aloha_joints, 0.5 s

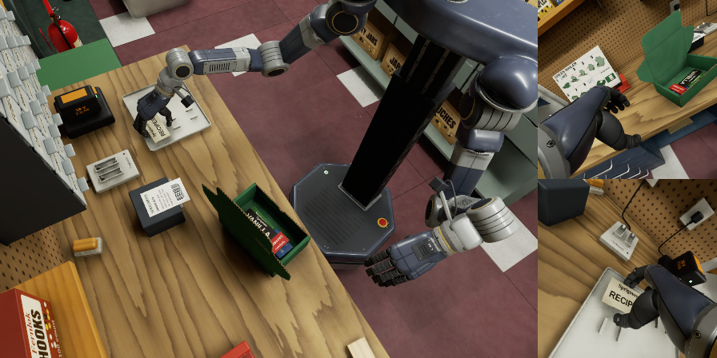R joints 57 41 -37 68 31 -64 -10, 567 -482 903, 3 -1 -100, 98 -21 3, 61, tips 15 9 125, 24 84 125, 7 85 125, -10 40 66, -21 39 60. L joints 42 32 -12 118 47 -107 -11, 448 269 1083, 13 -21 -97, -95 26 -18, 60, tips 15 -9 124, 21 -84 125, 4 -84 125, -13 -85 121, -28 -87 109. Torso joints 641. Base. Camera 827 245 1899, -35 -32 -88, -73 68 5
[0.736, 0.557, -0.216, 2.051, 0.819, -1.871, -0.189, 0.62, 0.015, -0.009, 0.124, 0.021, -0.084, 0.125, 0.004, -0.084, 0.125, -0.013, -0.085, 0.121, -0.028, -0.087, 0.109, 0.989, 0.724, -0.653, 1.193, 0.536, -1.119, -0.180, 0.64, 0.015, 0.009, 0.125, 0.024, 0.084, 0.125, 0.007, 0.085, 0.125, -0.010, 0.040, 0.066, -0.021, 0.039, 0.060, 0.641, 0.000, 0.000, 0.000]

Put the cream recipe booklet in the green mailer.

[0.736, 0.557, -0.216, 2.051, 0.819, -1.871, -0.189, 0.62, 0.015, -0.010, 0.124, 0.020, -0.083, 0.125, 0.004, -0.084, 0.126, -0.013, -0.085, 0.121, -0.027, -0.086, 0.109, 0.991, 0.717, -0.654, 1.194, 0.534, -1.114, -0.183, 0.58, 0.015, 0.013, 0.125, 0.024, 0.079, 0.125, 0.007, 0.080, 0.125, -0.010, 0.040, 0.065, -0.021, 0.039, 0.060, 0.641, 0.000, 0.000, 0.000]
